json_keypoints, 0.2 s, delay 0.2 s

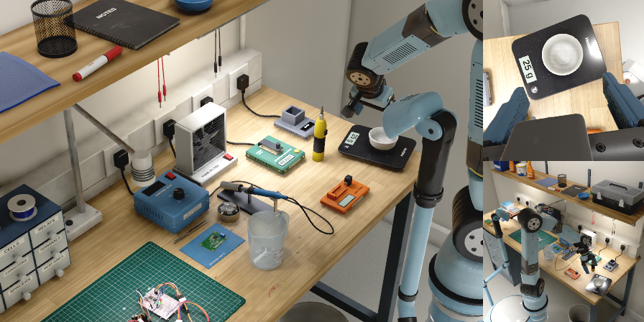R 582 138 159, 35 -31 -89, -66 -75 0, 94. Camera -1063 666 1278, 79 -9 -60, -10 -100 1
{"arm": {"points": [539.6, 175.1, 264.9, 619.1, 181.2, 158.6, 544.1, 95.6, 158.6]}}

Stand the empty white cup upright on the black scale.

{"done": true}
